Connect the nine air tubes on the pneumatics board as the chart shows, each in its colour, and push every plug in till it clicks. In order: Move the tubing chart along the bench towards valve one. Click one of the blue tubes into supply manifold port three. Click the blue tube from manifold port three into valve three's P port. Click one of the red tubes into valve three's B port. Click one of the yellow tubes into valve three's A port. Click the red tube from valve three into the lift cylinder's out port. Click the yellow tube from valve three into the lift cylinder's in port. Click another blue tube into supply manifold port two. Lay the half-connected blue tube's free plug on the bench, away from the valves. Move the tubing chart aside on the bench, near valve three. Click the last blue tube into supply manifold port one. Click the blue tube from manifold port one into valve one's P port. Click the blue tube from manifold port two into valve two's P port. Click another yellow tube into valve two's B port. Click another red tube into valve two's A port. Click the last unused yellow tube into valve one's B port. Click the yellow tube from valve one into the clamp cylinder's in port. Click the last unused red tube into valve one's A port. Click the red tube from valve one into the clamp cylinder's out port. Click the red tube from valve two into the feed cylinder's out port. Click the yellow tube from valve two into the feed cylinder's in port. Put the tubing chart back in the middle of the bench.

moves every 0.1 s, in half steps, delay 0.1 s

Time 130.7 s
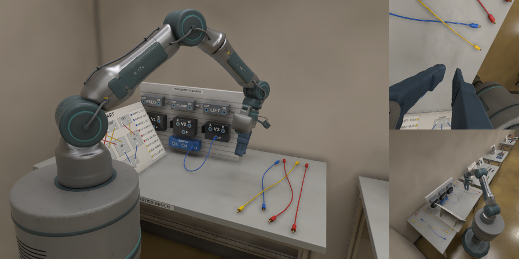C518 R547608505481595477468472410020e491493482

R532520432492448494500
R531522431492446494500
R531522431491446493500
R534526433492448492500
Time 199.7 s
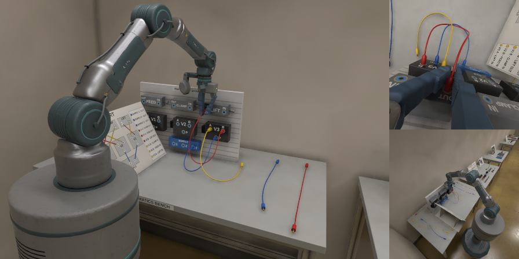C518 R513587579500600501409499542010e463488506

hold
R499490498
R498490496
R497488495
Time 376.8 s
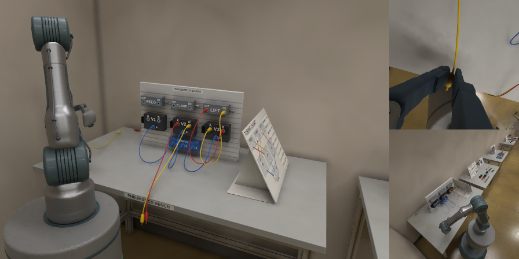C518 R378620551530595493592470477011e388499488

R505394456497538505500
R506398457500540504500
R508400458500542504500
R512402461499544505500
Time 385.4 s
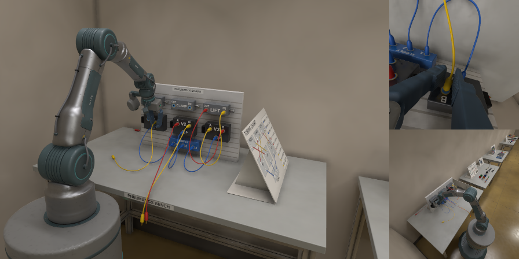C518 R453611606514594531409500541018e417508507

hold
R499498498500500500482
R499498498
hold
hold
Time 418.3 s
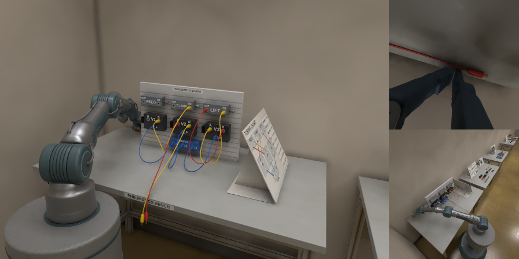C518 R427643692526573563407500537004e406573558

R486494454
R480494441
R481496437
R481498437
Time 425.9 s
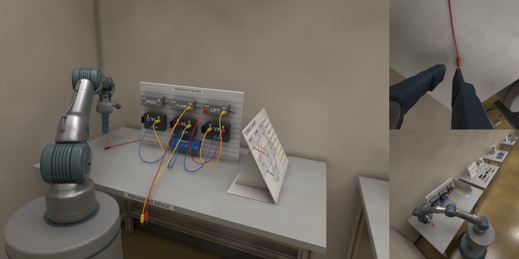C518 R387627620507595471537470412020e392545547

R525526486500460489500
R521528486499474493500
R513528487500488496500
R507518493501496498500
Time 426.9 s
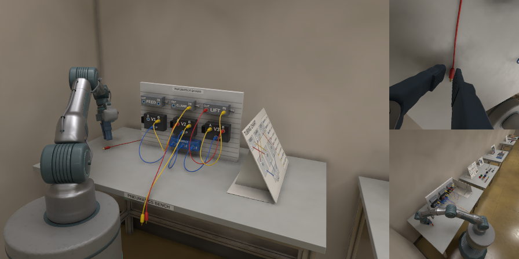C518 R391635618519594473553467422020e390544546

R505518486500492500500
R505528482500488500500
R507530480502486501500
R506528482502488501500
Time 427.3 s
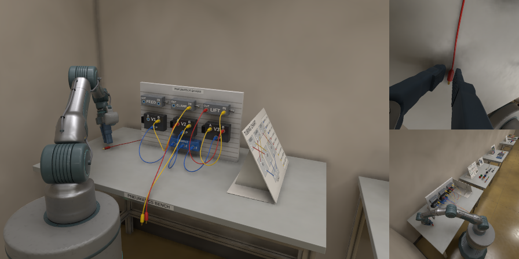C518 R392641615520595474560467427020e390542545

R504520485500490500500
R503514490
R504510493
R504506496
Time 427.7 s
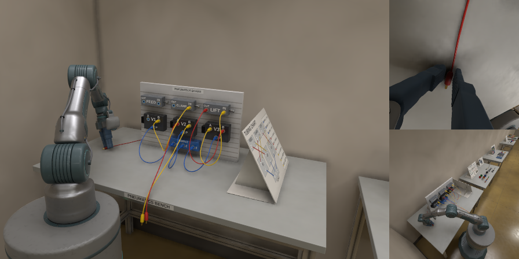C518 R393645613522594475563467429020e390542544

R501504496
R501506496
R501508496
R501508496
R501508496499500499490
hold
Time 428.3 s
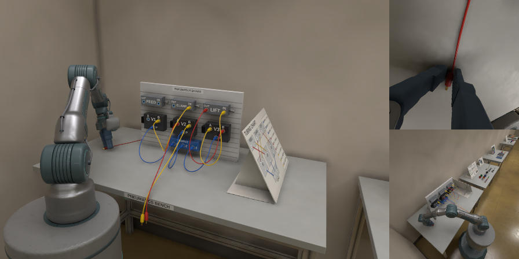C518 R393645613521595476563468429018e390542544

hold
hold
hold
R502504494500500500496
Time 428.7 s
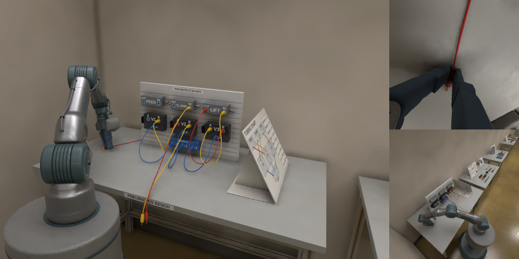C518 R392646613522595476563467429012e390542545

hold
hold
R501482493
R493458486500502500500
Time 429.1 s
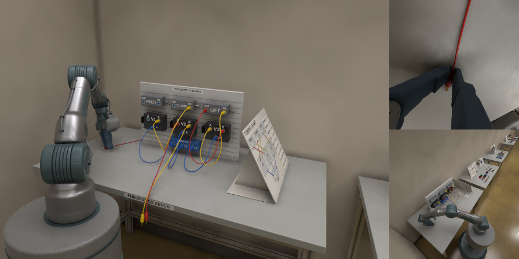C518 R392646613522595476563467429011e390542544

R471440466501508501500
R448440444502512501500
R433436431500514500500
R426432426499516502500
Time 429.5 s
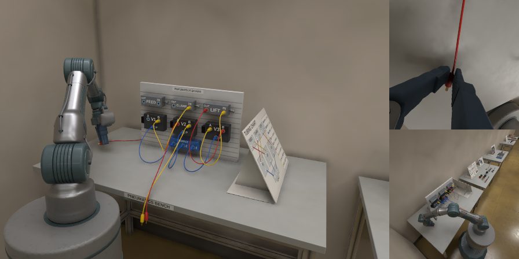C518 R385634605520595476558469425011e386530535

R424430425500518503500
R424430424500520503500
R424430423499522502500
R423432426499524502500
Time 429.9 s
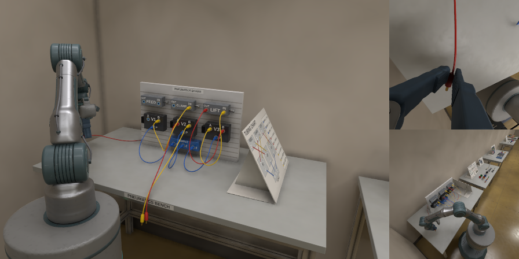C518 R368620588516595475548470417011e382517521

R422432425501526503500
R422432426501526503500
R422432427501528503500
R422432428501530503500
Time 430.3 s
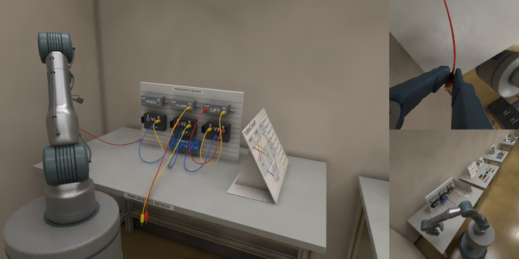C518 R351606573510596474531472409011e380509507

R423434430501532503500
R424434432501532502500
R427434434502534500500
R430434435502538500500
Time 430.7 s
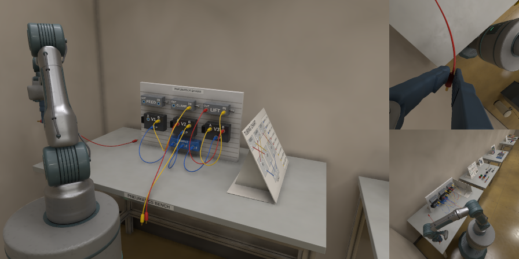C518 R334592558503597475509475404011e379504495

R434436436504542502500
R441438441504544502500
R461442448504548502500
R481450455504552501500
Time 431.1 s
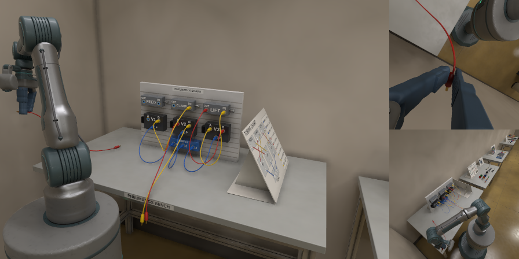C518 R322580546497598478482478404011e380500487

R513462467504554501500
R543474483506554498500
R567486499505552497500
R581496506506550498500
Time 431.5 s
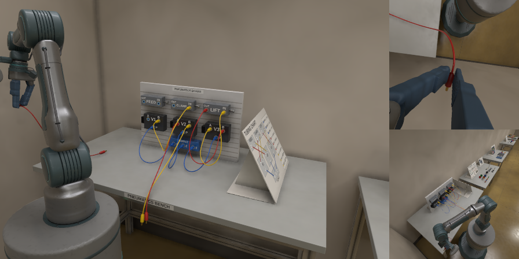C518 R326572540489598486442482421011e391496473

R591502513507548496500
R596506517507546496500
R599510522507544495500
R600514528506542495500
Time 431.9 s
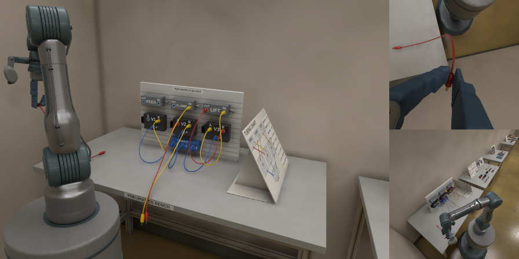C518 R346574543486599495417485447011e399495464

R601516533506540494500
R603518535505538494500
R605520540505538493500
R603522546505536491500
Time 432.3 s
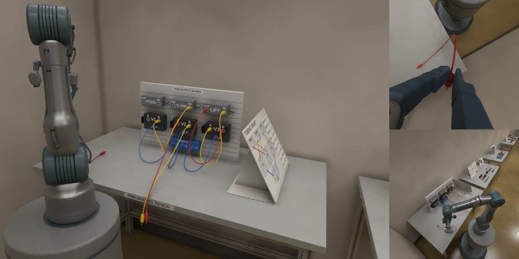C518 R365577550488599501405489470011e401494461

R602526549504534491500
R601528554505534493500
R599530559505532494500
R599532564504530492500
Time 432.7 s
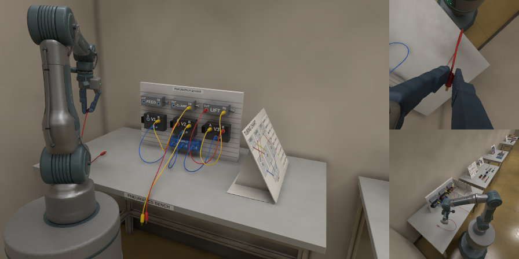C518 R387583561493600506400493497011e401495466

R595536568504528492500
R591536571503526494500
R590538573503524493500
R587540578503522493500
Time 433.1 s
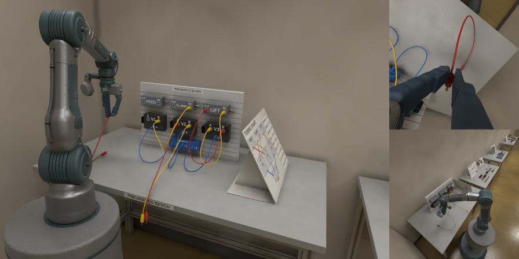C518 R410592577498600508402497521011e404498485

R584542582503520495500
R580542581503520495500
R569540574503516495500
R557534566503512497500
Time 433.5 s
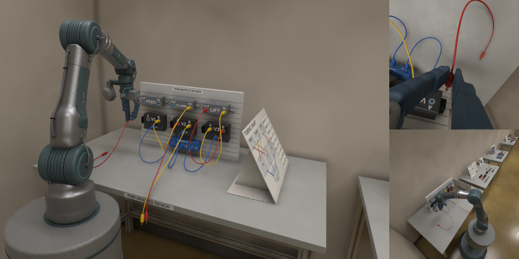C518 R428601595502600509407499537011e410505504

R539528553501506497500
R524524540501502497500
R510512522
R502502505
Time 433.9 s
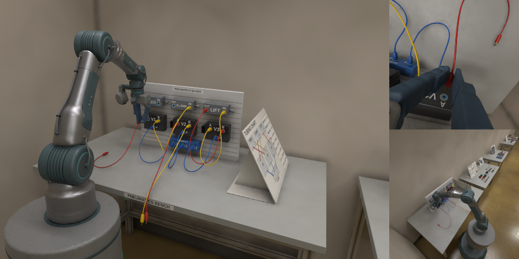C518 R436608605504600508409500541011e413511513

hold
hold
hold
hold
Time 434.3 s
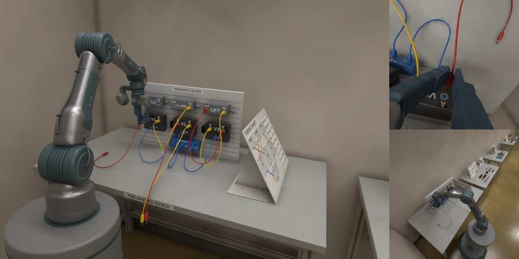C518 R436608606505599509409500541011e413511513

hold
R506498508503500501500
R510498517
R510500517502500499500
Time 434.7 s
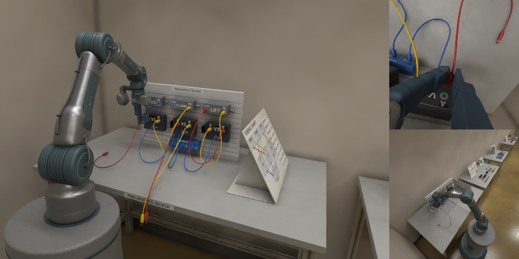C518 R437608607504599510409500541011e414512514

R508498512
R505496506
R503496503
R503498503
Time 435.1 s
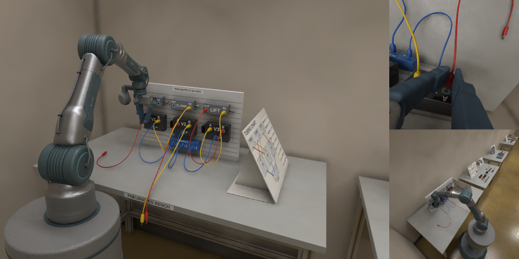C518 R438608610505599510409500541011e415513516

R502498504
hold
hold
R501494502504498498500
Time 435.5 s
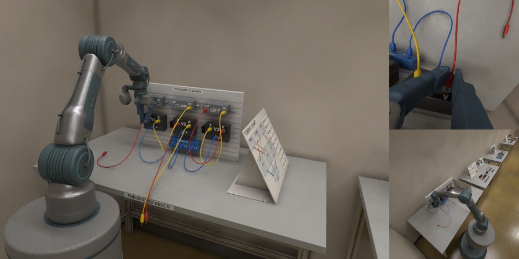C518 R439608611505599510409500541011e415513517

R502492505507498497500
R503490507509500496500
R504490509510500498500
R506492508508500499500
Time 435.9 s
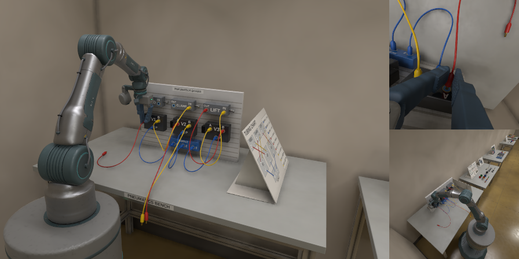C518 R439608611506599513409500541011e414513516

R503494503505500498500
hold
R503494503
hold
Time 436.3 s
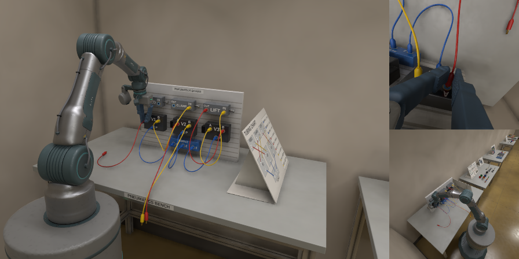C518 R439607612507598516409500541011e414512515

hold
R501498497500500500500
hold
hold
hold
R501496497
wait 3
R501498497500500500510
R501498497500500500507
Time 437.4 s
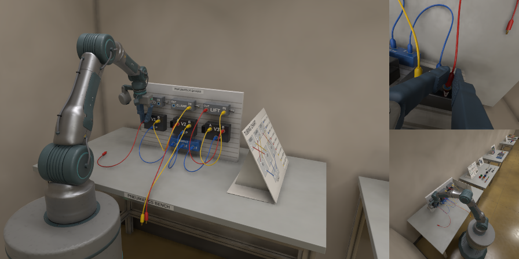C518 R439607612507598516409500541011e414512515

hold
hold
R501498497504500498500
R501506502515500493500
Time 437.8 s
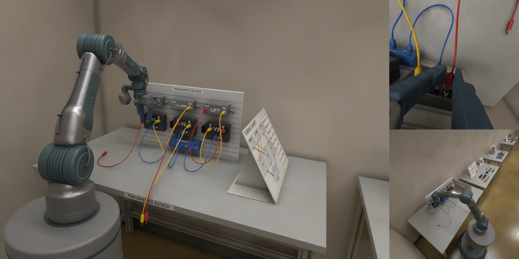C518 R439607612507598517409500541018e414512514

R499512503522502490500
R500514500520502491500
R501510497516500493500
hold
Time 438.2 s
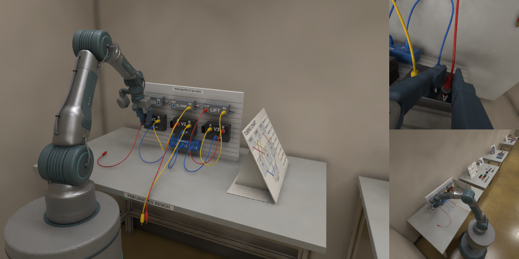C518 R439611613514594530409500541018e412509510

R499498498504500498500
R499498498
hold
hold
R501498497500500500482
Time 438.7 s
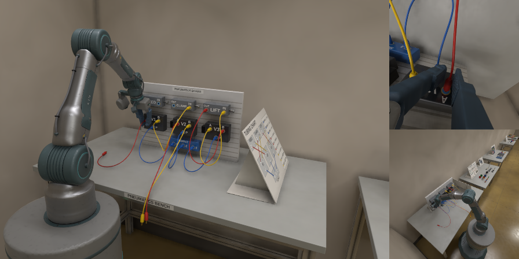C518 R439611613515594532409500541018e412508509

hold
hold
hold
R499496498498500501500
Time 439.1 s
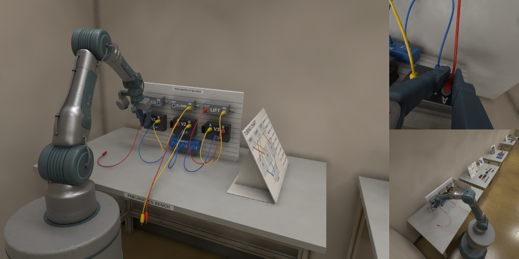C518 R439611613515594532409500542010e412508509

R498494496489500505500
R501492497484500508500
R504492503489498505500
R504496509
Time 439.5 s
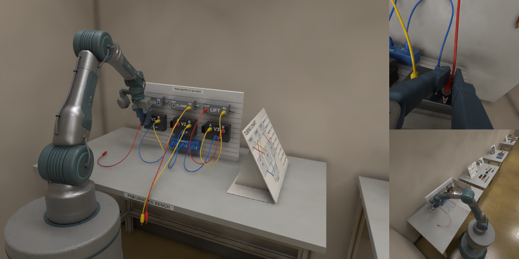C518 R439610612511597524409500542010e413510513

R506496513
R507496515
R508494516
R508494516
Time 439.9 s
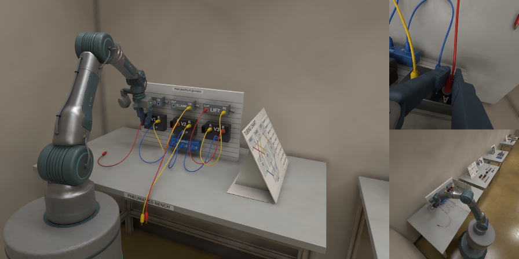C518 R440611613510597522409500542010e414512514

R506494513
R507492515
hold
hold
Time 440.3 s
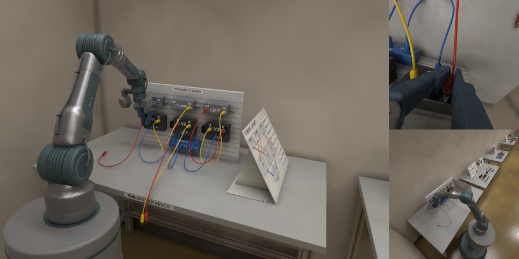C518 R440611614510597522409500542010e414512515

R503490507
R501490502
hold
hold
